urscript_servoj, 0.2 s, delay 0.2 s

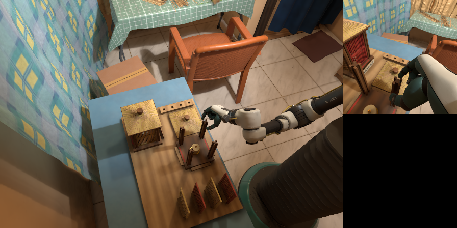R joints 11 13 101 -30 -87 99, 478 -419 195, 49 -9 -87, -8 -100 5, 25, tips 16 20 124, 15 74 126, 6 45 70, -10 41 62, -22 39 56. Torso joints 431. Base. Camera 844 -23 1100, -23 -47 -85, -91 42 1
servoj([0.1852, 0.2248, 1.7613, -0.5181, -1.5194, 1.7309])
rq_move(189)
set_thumb([0.016, 0.020, 0.124])
set_index([0.015, 0.074, 0.126])
set_middle([0.006, 0.045, 0.070])
set_ring([-0.010, 0.041, 0.062])
set_little([-0.022, 0.039, 0.056])
set_torso([0.431])
set_base([0.000, 0.000, 0.0000])

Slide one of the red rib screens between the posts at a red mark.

servoj([0.2286, 0.2373, 1.8196, -0.5034, -1.6034, 1.6751])
rq_move(191)
set_thumb([0.015, 0.020, 0.124])
set_index([0.015, 0.073, 0.125])
set_middle([0.006, 0.044, 0.074])
set_ring([-0.010, 0.040, 0.066])
set_little([-0.022, 0.039, 0.058])
set_base([0.000, 0.000, 0.0001])
